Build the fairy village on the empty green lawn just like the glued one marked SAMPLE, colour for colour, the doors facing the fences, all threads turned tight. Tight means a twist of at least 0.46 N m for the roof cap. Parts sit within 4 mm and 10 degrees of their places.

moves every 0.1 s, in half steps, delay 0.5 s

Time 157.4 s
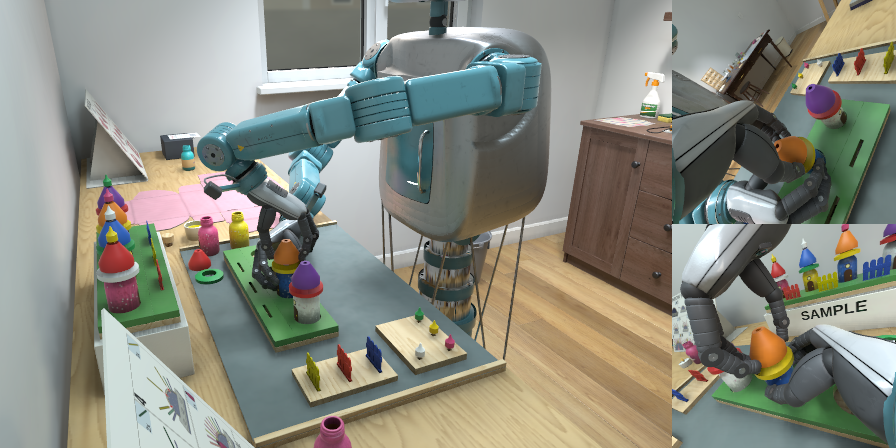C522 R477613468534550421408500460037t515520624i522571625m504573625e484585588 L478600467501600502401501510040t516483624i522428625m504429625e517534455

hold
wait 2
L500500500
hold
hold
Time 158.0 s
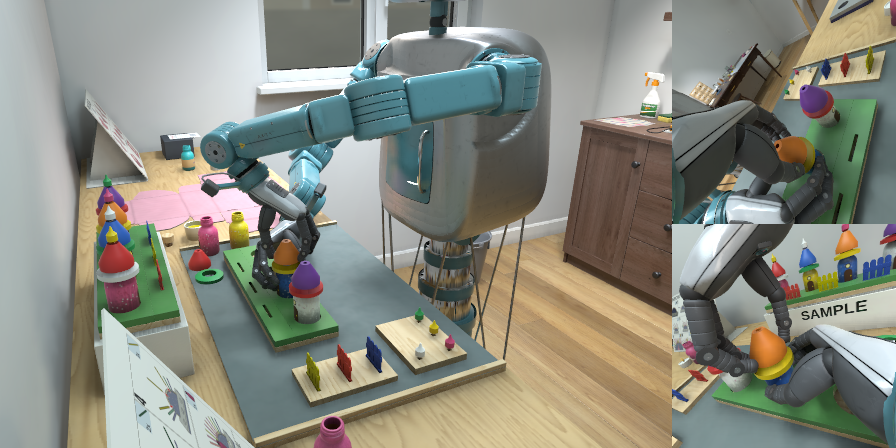C522 R477613468534550421408500460037t515520624i522571625m504573625e484585588 L478600467501600501402501518040t516483624i522428625m504428624e516533455

hold
R498502499 Lt499484497i499509498m501506498
R498504499 L500500500500496500500t499495500i500503500m500502500
R500506500 L500504500498476499500t500501500i500499500m500499500
R500508500 L500506500497452497500t500501500i500499500m500499500
R498510499 L498506499498422496500t501501500i500498500m500498500
R498512499 L497506497498400496500t501502500i500498500m500497500e513518482
Rt501532489i498481494m501490497 L498506496500390497500t501505500i500494500m500493500
L500504497500390497500t500506500i499492500m500492500
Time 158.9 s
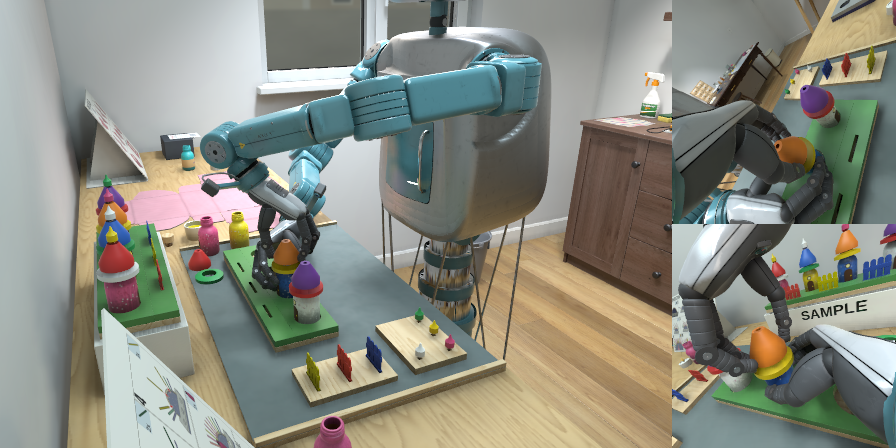C522 R477613468534550420408500460037t515520624i522571625m504573625e484585588 L478600467501600501401501511042t515485625i522427625m504428625e516534455

L500502497501390498500t499503500m500493500e562504427
L500500500500390500500
L500498500502388501500
L502500501500388503500e602490424
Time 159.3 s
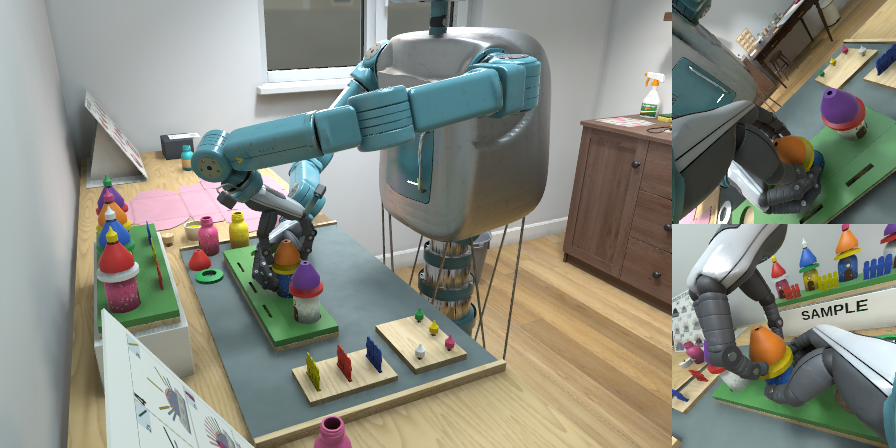C522 R477614468534550420408499460037t516520624i522571625m504573625e484585588 L477601467503600501414503449049t516487625i522423625m504424625e519538451

L502500501500388503500
L500498503500392503500e594474448
L500500503500404503500
L499498502500418503500e551456477
